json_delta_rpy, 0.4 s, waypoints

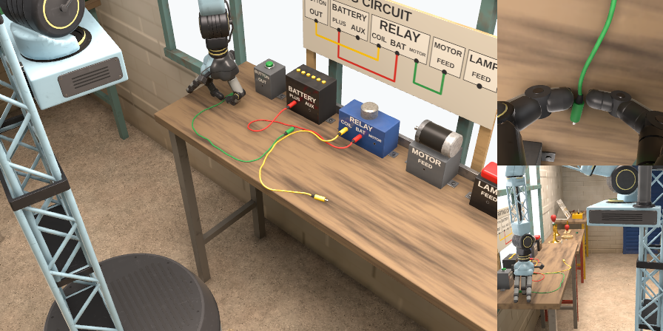R 535 173 3, 2 2 -100, -38 93 1, 13, tips 0 -20 157, 30 125 157, 0 17 160, -30 125 157. Base. Camera -112 -1284 1114, 33 68 -66, 87 -49 -7

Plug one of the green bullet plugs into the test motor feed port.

{"arm": {"position": {"x": -0.2, "y": 0.3, "z": -0.3}, "grip": 0.02, "thumb": {"thumb_x": 0.0, "thumb_y": 5.0, "thumb_z": 0.1}, "index": {"index_x": 0.0, "index_y": 0.2, "index_z": -0.4}, "middle": {"middle_x": 0.0, "middle_y": -4.9, "middle_z": 0.2}, "ring": {"ring_x": 0.0, "ring_y": 0.1, "ring_z": -0.2}}, "base": {"forward": 0.0, "left": -0.1, "turn_left": 0.0}}
